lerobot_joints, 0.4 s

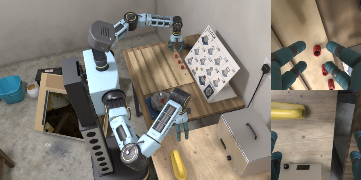R joints -6 93 33 123 -72 110 127, 340 -359 252, 0 0 -100, 0 100 0, 112, tips 19 -66 131, 19 66 131, -19 66 131, -19 -66 131. L joints 98 44 -111 60 -77 79 -5, 585 357 80, 0 -1 -100, 94 -33 0, 29, tips 18 23 131, 19 -23 131, -19 -23 131, -19 23 131. Torso joints 702. Base. Camera 70 -996 1335, 9 64 -76, 97 -23 -8
{"right_j1.pos": -5.7, "right_j2.pos": 92.9, "right_j3.pos": 32.8, "right_j4.pos": 123.0, "right_j5.pos": -71.9, "right_j6.pos": 110.5, "right_j7.pos": 127.5, "right_grip.pos": 100, "right_thumb_x.pos": 18.6, "right_thumb_y.pos": -65.9, "right_thumb_z.pos": 131.1, "right_index_x.pos": 18.6, "right_index_y.pos": 65.8, "right_index_z.pos": 131.2, "right_middle_x.pos": -18.6, "right_middle_y.pos": 65.8, "right_middle_z.pos": 131.2, "right_ring_x.pos": -18.6, "right_ring_y.pos": -65.8, "right_ring_z.pos": 131.2, "left_j1.pos": 98.0, "left_j2.pos": 43.8, "left_j3.pos": -110.9, "left_j4.pos": 60.5, "left_j5.pos": -76.9, "left_j6.pos": 79.5, "left_j7.pos": -4.7, "left_grip.pos": 26, "left_thumb_x.pos": 18.5, "left_thumb_y.pos": 22.9, "left_thumb_z.pos": 131.1, "left_index_x.pos": 18.6, "left_index_y.pos": -22.7, "left_index_z.pos": 131.3, "left_middle_x.pos": -18.6, "left_middle_y.pos": -23.0, "left_middle_z.pos": 131.1, "left_ring_x.pos": -18.6, "left_ring_y.pos": 22.8, "left_ring_z.pos": 131.2, "t1.pos": 702.3, "forward.pos": 0.0, "left.pos": 0.0, "turn_left.pos": 0.0}

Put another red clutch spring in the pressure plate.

{"right_j1.pos": -5.7, "right_j2.pos": 93.0, "right_j3.pos": 32.8, "right_j4.pos": 123.0, "right_j5.pos": -71.9, "right_j6.pos": 110.5, "right_j7.pos": 127.5, "right_grip.pos": 100, "right_thumb_x.pos": 18.6, "right_thumb_y.pos": -65.8, "right_thumb_z.pos": 131.2, "right_index_x.pos": 18.6, "right_index_y.pos": 65.7, "right_index_z.pos": 131.2, "right_middle_x.pos": -18.6, "right_middle_y.pos": 65.7, "right_middle_z.pos": 131.2, "right_ring_x.pos": -18.6, "right_ring_y.pos": -65.7, "right_ring_z.pos": 131.2, "left_j1.pos": 97.1, "left_j2.pos": 43.6, "left_j3.pos": -111.0, "left_j4.pos": 59.9, "left_j5.pos": -77.4, "left_j6.pos": 78.4, "left_j7.pos": -5.0, "left_grip.pos": 26, "left_thumb_x.pos": 18.5, "left_thumb_y.pos": 23.0, "left_thumb_z.pos": 131.1, "left_index_x.pos": 18.6, "left_index_y.pos": -22.6, "left_index_z.pos": 131.2, "left_middle_x.pos": -18.6, "left_middle_y.pos": -23.1, "left_middle_z.pos": 131.1, "left_ring_x.pos": -18.6, "left_ring_y.pos": 22.9, "left_ring_z.pos": 131.1, "t1.pos": 702.3, "forward.pos": 0.1, "left.pos": 0.0, "turn_left.pos": 0.0}
